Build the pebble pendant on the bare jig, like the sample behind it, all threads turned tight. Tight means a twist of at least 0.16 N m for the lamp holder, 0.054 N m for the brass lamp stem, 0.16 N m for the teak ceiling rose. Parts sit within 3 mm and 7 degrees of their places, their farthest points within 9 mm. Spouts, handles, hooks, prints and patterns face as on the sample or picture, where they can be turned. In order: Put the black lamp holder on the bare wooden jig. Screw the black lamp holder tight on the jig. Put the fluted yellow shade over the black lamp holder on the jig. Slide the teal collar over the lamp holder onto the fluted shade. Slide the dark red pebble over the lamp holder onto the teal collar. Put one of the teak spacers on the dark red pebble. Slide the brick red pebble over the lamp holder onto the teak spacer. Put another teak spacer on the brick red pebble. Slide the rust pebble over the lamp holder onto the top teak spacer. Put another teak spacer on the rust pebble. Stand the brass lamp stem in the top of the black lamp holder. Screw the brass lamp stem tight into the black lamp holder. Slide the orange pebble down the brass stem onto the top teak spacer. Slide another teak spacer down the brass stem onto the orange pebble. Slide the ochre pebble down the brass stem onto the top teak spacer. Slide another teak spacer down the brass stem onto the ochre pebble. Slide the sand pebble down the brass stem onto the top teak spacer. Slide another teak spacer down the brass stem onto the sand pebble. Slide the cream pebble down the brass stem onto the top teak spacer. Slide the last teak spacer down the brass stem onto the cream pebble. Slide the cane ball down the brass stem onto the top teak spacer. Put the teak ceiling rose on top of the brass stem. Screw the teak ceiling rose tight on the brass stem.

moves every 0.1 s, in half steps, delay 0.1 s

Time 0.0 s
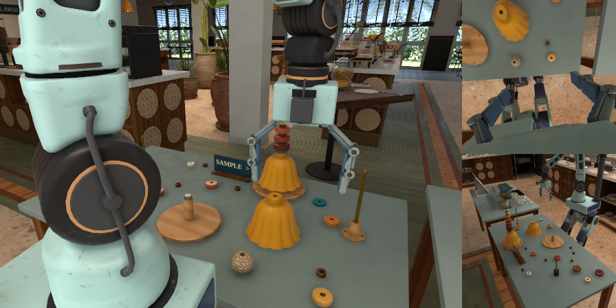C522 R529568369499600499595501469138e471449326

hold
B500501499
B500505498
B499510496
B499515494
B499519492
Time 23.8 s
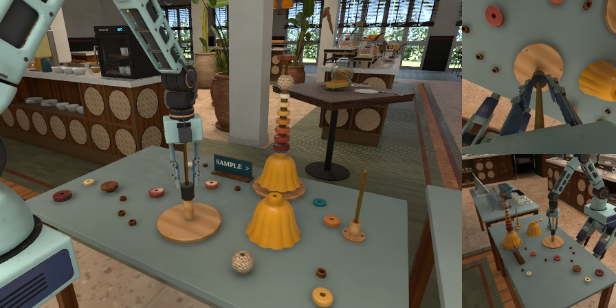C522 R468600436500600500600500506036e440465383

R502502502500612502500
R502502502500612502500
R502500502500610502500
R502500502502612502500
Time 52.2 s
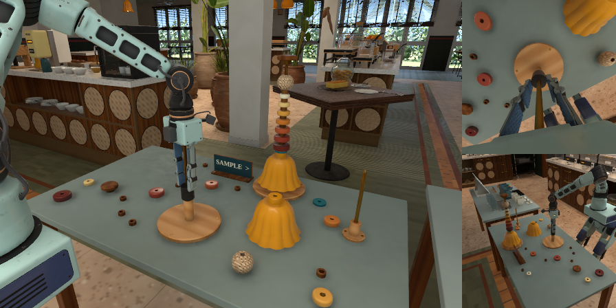C522 R469600436500600499557499418036e396487414

R500512502502582500500e484528516
R500512502502570500500e489526513
R500512502502566500500e489524511
R500512502502564500500e489522511
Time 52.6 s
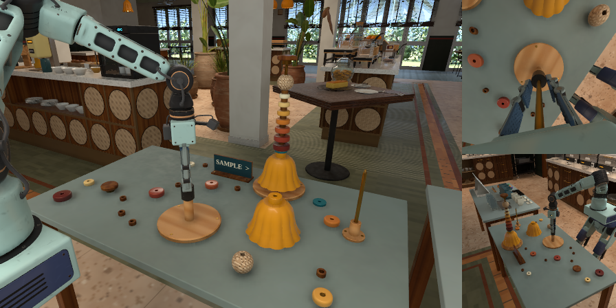C522 R469600436500600499506499400036e393492416

R500512502502554500500e491520511
R500512502502542500500
R500512502502530500500
R500510500502520500500
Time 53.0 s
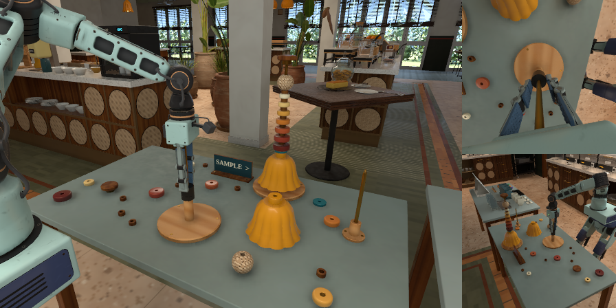C522 R469600436500600499475499403036e391494418

R500510500502512500500
R500510500502508500500
hold
hold
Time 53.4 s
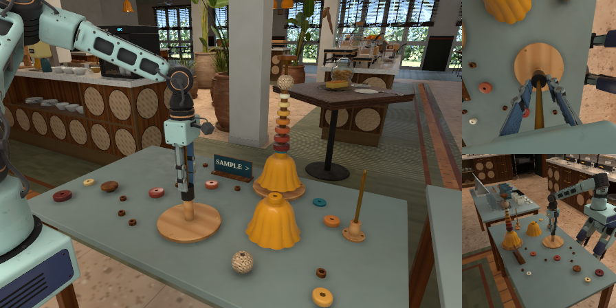C522 R469600436500600499470499405036e391495418

R500512500502528500500
R500512500502554500500e489522509
R500512500502574500500e485530512
R500512500502588500500e485530512
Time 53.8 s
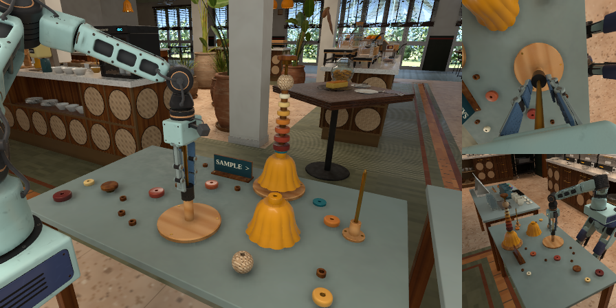C522 R469600436499600499440499420036e389498419

R500512500502592500500e485530512
R500512500500592498500e485528510
R500512500500580498500e489528509
R500512500500570498500e489524507
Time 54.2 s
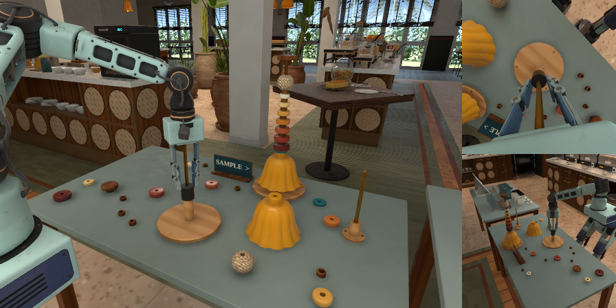C522 R469600436499600499404499471036e387503421

R498512498500566498500e491524507
R498512498500566498500e489524507
R498512498500554498500e491520505
R498512498500540498500e493518505
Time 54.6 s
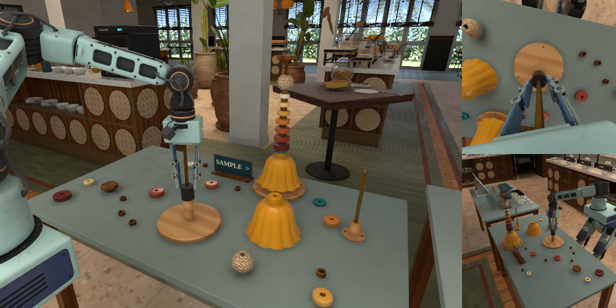C522 R469600436499600500401499514036e386506422

R498512498500530498500
R498512498500520498500
R498512498500512498500
R498512498500508498500
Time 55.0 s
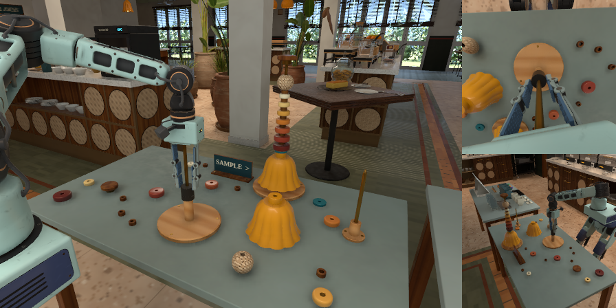C522 R469600436499600500404500529036e386507423

hold
hold
R500500500500500500500
hold
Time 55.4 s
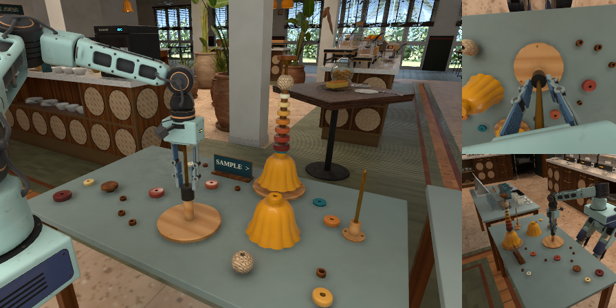C522 R469600436499600500405499530036e386507423

hold
hold
R500500500500500500500
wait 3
R500500500500500500510
R500500500500500500508
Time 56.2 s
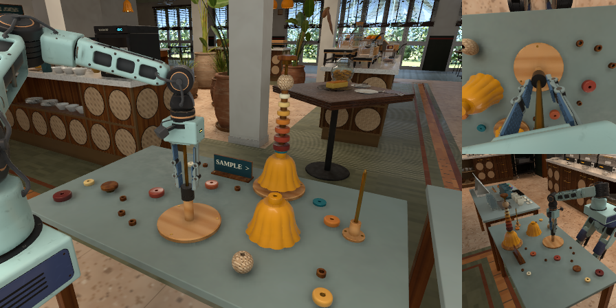C522 R469600436499600500404499529036e386507423

hold
hold
R500500502502502500508
R500504502502486500500
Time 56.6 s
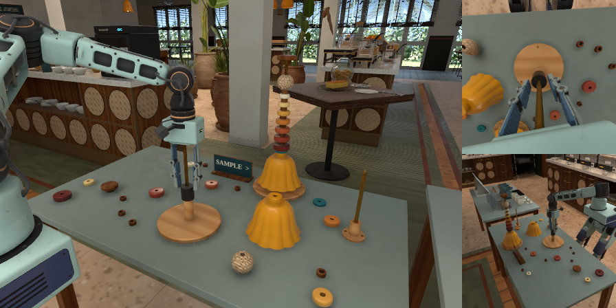C522 R469600436499600499404500529044e386507423

R498508502502456498500
R498510502502424500500e501484494
R496510500502404500500e507482493
R498510500502392500500e507476491
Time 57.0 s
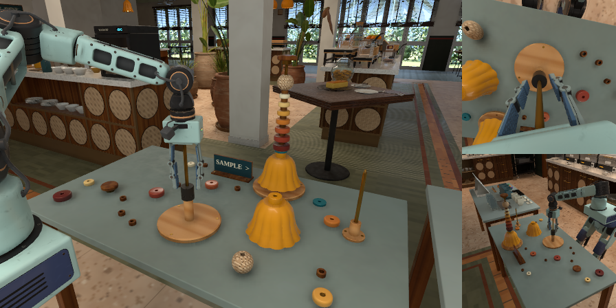C522 R469600436500600499401500490052e387504421

R498510500502388500500e511470489
R498510500502388500500e513470488
R498510502502386500500e515468486
R498510502502388500500e517466486
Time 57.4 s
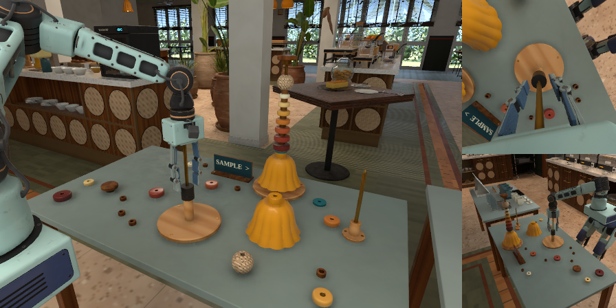C522 R469600436500600498441498420052e390497419

R498510502502388500500e519468486
R500510500502388500500e520466484
R500510500502388500500e524466483
R500510500500388502500e526468483
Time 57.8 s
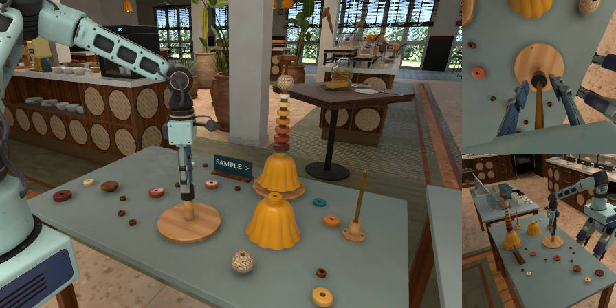C522 R469600436500600499520499402052e394489415

R500510500500388502500e530468482
R500510502502388500500e530468481
R500510502502390502500e532470482
R500510502500388502500e534472482
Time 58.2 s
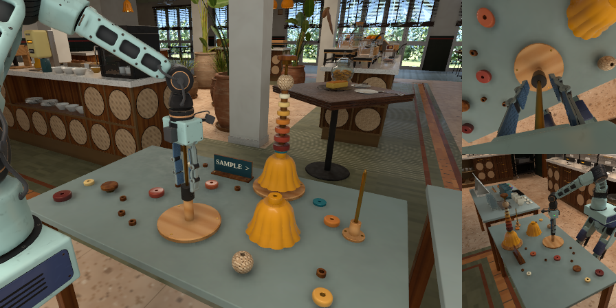C522 R469600436501600500586499449052e400482411

R500510502500390500500e536474480
R500510502500388500500e536474480
R500510500498388500500e536478482
R500510500498388500500e538480482
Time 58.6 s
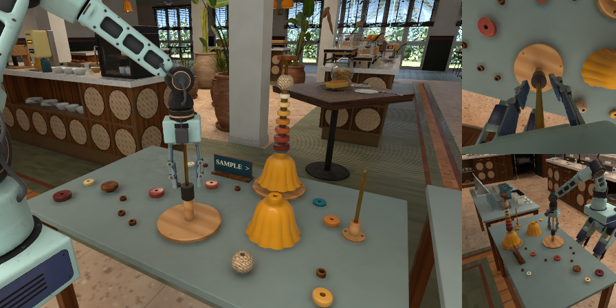C522 R469600436500600500596500529052e407475406

R500510502500390500500e536482482
R500510502500400500500e532486484
R498510502498414500475e527490487
R498510500498444500500e519496494
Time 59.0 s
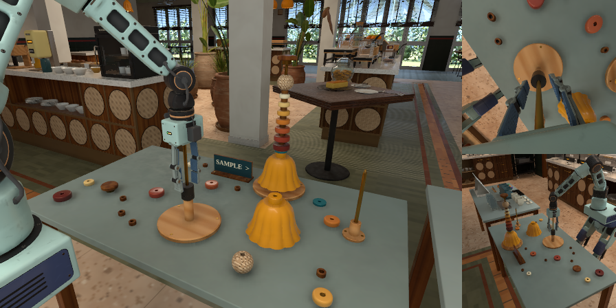C522 R469600436500600500547500588052e413471401

R498510502500476500500e508502499
hold
hold
hold
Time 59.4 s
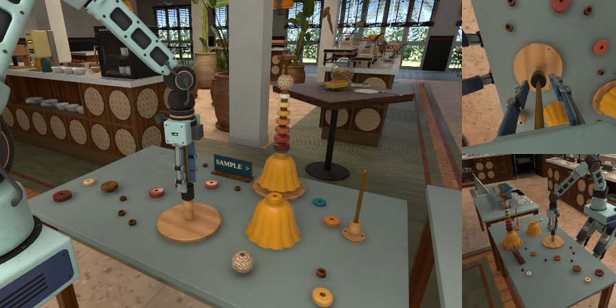C522 R469600436500600500531500595052e414471400

hold
hold
hold
hold
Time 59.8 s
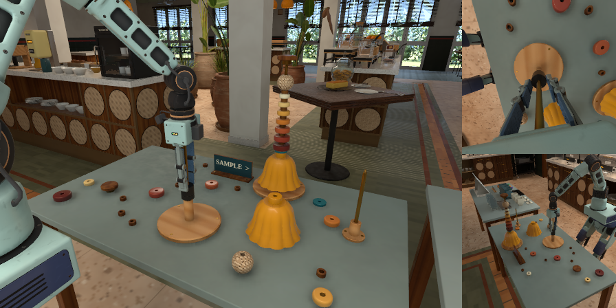C522 R469600436500600500530500595036e414471400

hold
R498510502500516500500
R498510502500542500500
R498510502500566500500
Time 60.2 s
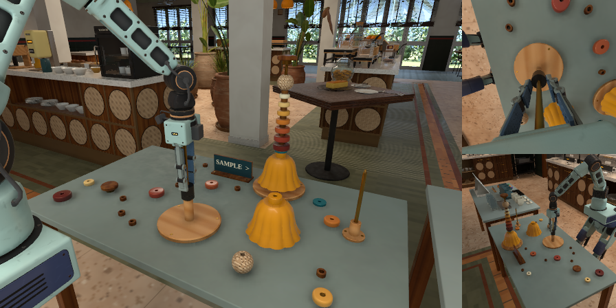C522 R469600436500600500538500592036e413471401

R498510502500582500500e475520525
R498510502500592502500e471524527
R498510502500594502500e473526525
R498510502500584502500e476524523
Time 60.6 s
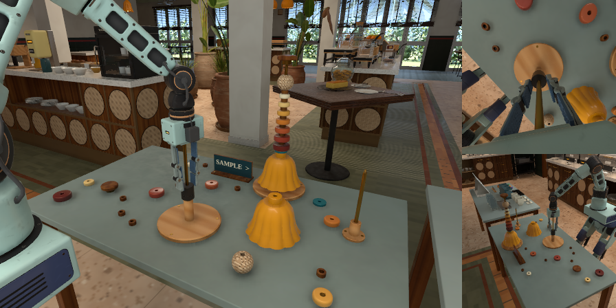C522 R469600436500600500584500554036e407475405

R498510502500572502500
R498510504500566502500
R500510504500566502500
R500510504500560502500
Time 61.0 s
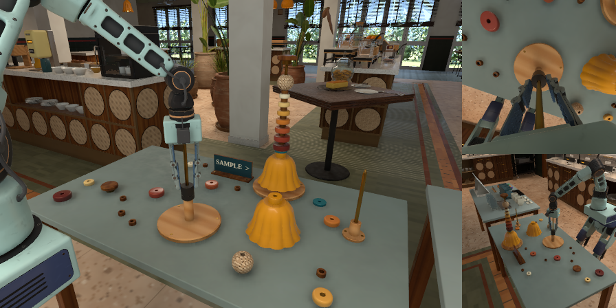C522 R469600436500600499600500505036e403478408

R500510504502546502500e488518515
R500510504502532502500e489516513
R500510504502524502500e497512508
R500510504502516502500e500506504
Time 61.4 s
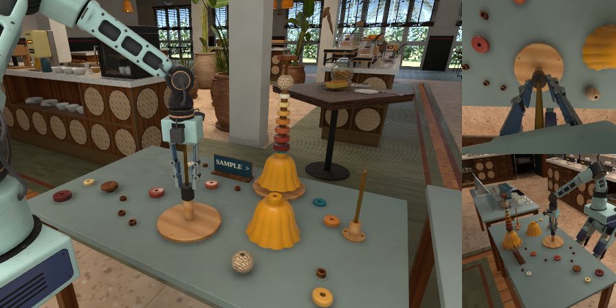C522 R469600436500600499597499475036e401481410

R500510504502510502500e502504504
Re504502504
hold
hold
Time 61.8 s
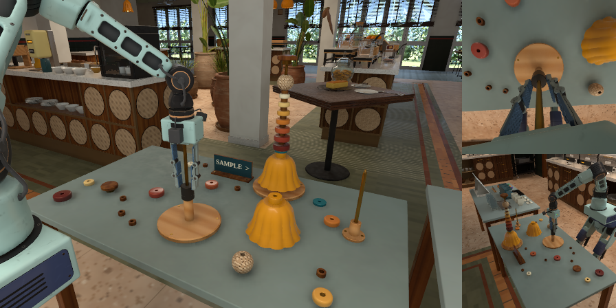C522 R469600436500600499595499470036e400481410

R500510504502506502500
R500510504502528502500
R500510504502552502500
R500512502502572502500
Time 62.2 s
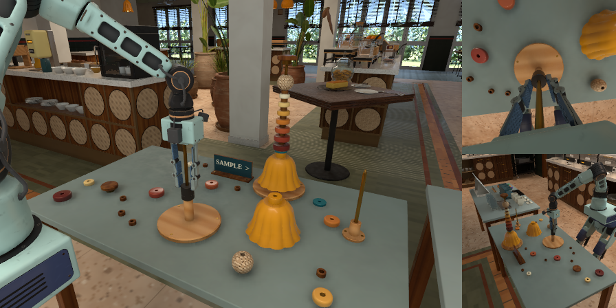C522 R469600436500600499588499453036e399482411

R500512502502588502500e480530520
R500512502502594502500e478536523
R500512502502592500500e482532518
R500512502502582500500e485526514
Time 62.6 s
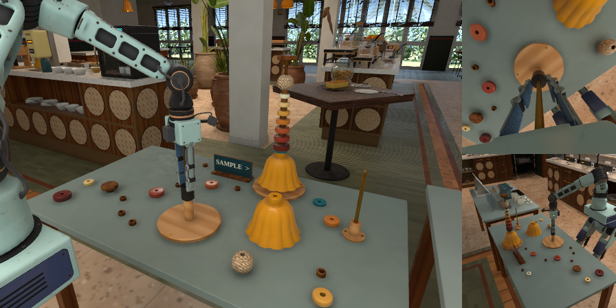C522 R469600436500600499542499409036e395488415

R500512502502570500500e487524513
R500512502502566500500e487524513
R500512502502564500500e489524511
R500512502502554500500e491520509
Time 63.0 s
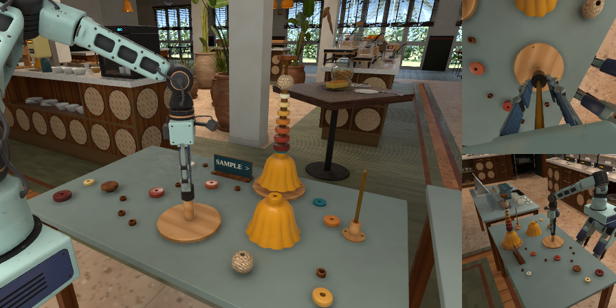C522 R469600436500600499494499400036e392493417

R500512502502540500500e493514507
R500512502502530500500e495510507
R500510502502520500500e496508504
R500510500502512500500
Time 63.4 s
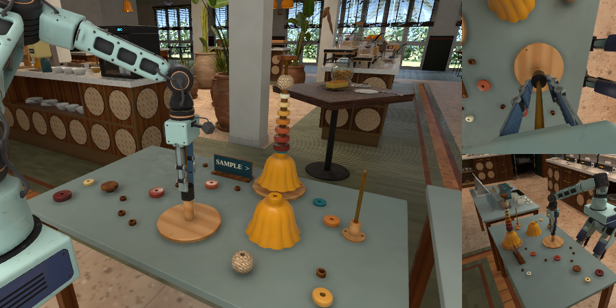C522 R469600436500600499472499404036e391495418

R500510500502508500500
hold
hold
R500512500502526500500
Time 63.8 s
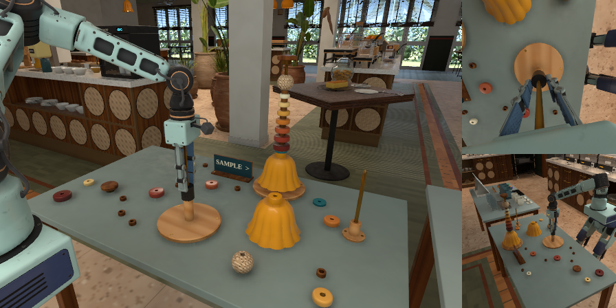C522 R469600436500600499470499405036e391495418

R500512500502554500500
R500512500502576500500e487528512
R500512500502586500500e483534514
R500512500502594500500e485532512
